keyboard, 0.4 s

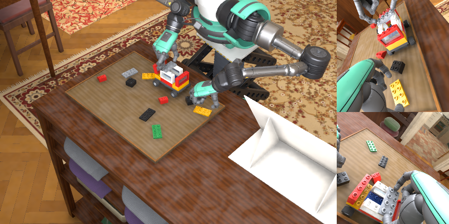R -10 1040 1316, 6 100 -4, -67 1 -74, 37, tips 16 11 114, 16 82 115, 7 45 63, -10 43 56, -22 42 51. L 122 1106 1162, -1 100 0, 90 1 -44, 40, tips 15 -9 116, 15 -85 117, 6 -43 74, -10 -41 66, -22 -39 59. Base. Camera 1969, -1 70 71, 100 1 0

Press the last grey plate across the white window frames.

R> a13 r24 w6 e1 z3 thumb 0 -1 1 index 0 2 0 middle 0 -1 7 ring 0 -2 7 little 0 -2 5
